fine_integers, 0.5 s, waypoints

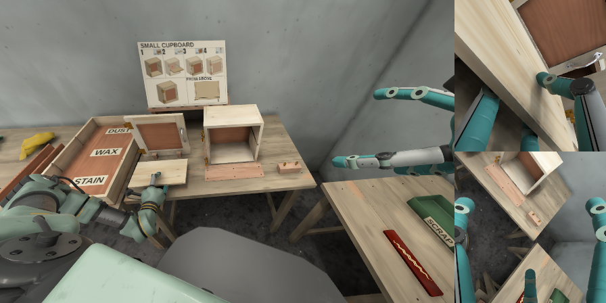R 373 -149 482, 58 46 -67, 70 -70 12, 142, tips 0 -82 147, 71 41 147, -71 41 147. L 412 462 54, 91 40 -13, 12 5 99, 4, tips 0 17 145, 5 -5 146, -5 -5 146. Base. Head 19 45. Camera 102 27 664, 66 23 -71, 32 -95 0
37329,-14890,48201,-24675,-10963,-11615,14210,0,-8181,14668,7068,4080,14675,-7070,4079,14674,41224,46231,5370,10615,16268,14238,382,0,1668,14543,483,-456,14580,-452,-455,14630,0,0,0,3274,7904

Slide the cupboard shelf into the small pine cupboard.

37314,-14931,48202,-24665,-10958,-11635,14210,0,-8180,14669,7067,4079,14675,-7068,4078,14675,44195,36370,9120,10064,15571,14866,4461,0,-1684,12271,-3157,1841,10447,3245,1842,10333,6,-8,-1,3272,7904
